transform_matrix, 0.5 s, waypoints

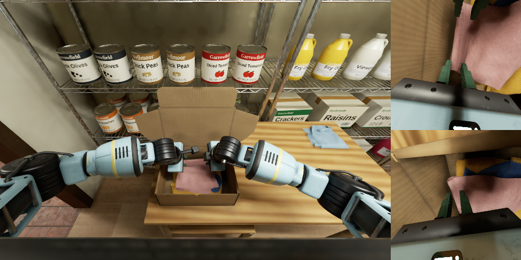R 496 -57 875, 43 23 -88, -89 -7 -45, 19. L 492 53 872, 43 -22 -88, -90 0 -44, 23. Base. Head 0 44. Camera 104 0 1439, 72 0 -69, 0 -100 0
right matrix: 0.163 -0.890 0.425 0.496 -0.971 -0.070 0.227 -0.057 -0.172 -0.450 -0.876 0.875; gripper: 0.019
left matrix: -0.101 -0.898 0.428 0.492 -0.975 0.004 -0.223 0.053 0.198 -0.440 -0.876 0.872; gripper: 0.023
base: 0.000 0.000 0.000
head: 0.001 0.768

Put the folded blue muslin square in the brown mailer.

right matrix: 0.170 -0.874 0.456 0.506 -0.970 -0.068 0.231 -0.056 -0.171 -0.481 -0.860 0.881; gripper: 0.026
left matrix: -0.109 -0.881 0.461 0.502 -0.975 0.004 -0.223 0.053 0.194 -0.474 -0.859 0.878; gripper: 0.026
head: 0.001 0.767
